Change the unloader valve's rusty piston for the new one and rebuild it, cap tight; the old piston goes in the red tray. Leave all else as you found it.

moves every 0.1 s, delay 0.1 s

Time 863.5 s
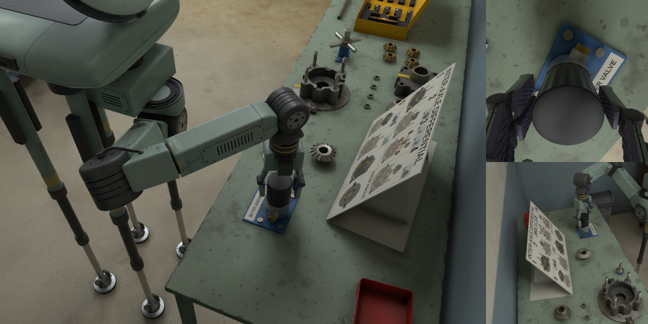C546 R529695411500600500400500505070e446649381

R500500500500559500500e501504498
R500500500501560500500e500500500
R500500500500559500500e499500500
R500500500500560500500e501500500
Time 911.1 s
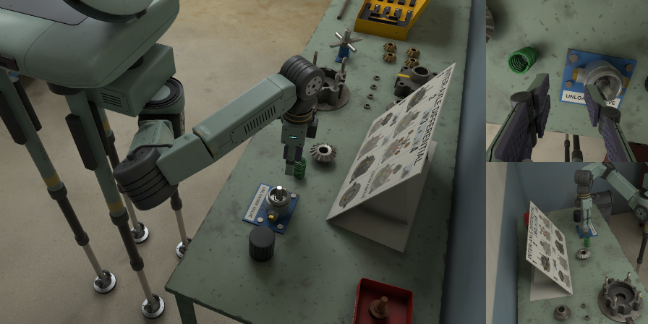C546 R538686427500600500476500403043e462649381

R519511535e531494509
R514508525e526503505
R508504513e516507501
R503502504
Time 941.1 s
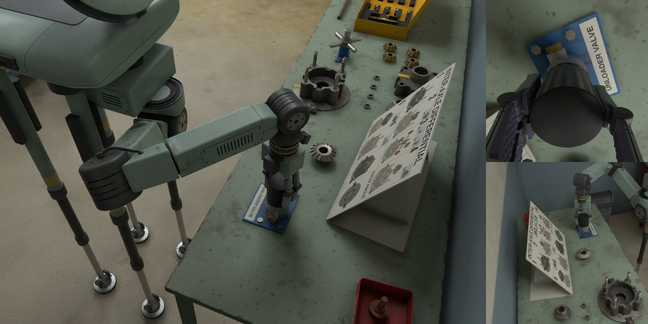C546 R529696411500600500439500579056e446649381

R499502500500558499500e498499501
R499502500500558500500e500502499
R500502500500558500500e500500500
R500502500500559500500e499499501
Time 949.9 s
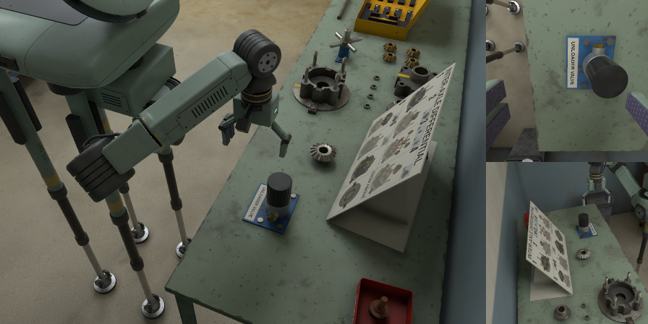C546 R515669421501600500592499460120e441646384

hold
hold
hold
hold
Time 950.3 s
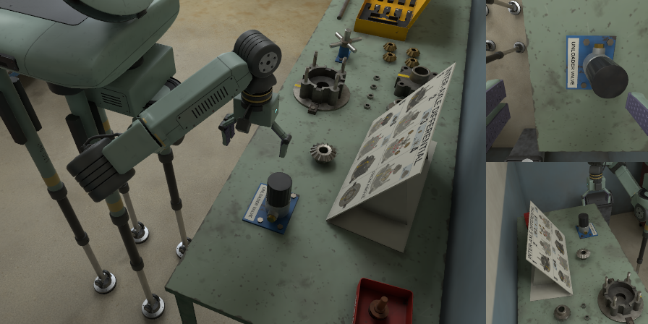C546 R515669421500600500592500460120e441646383

hold
hold
hold
hold
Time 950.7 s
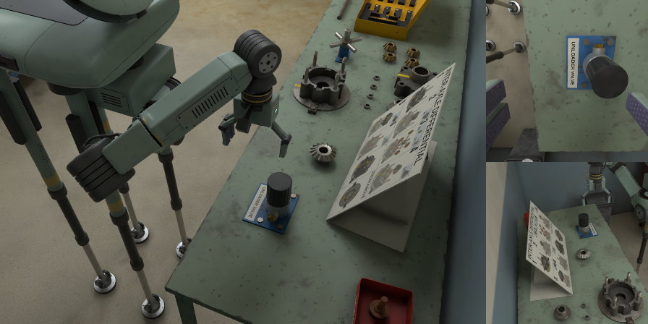C546 R515669421500600500592500460120e441646383

done
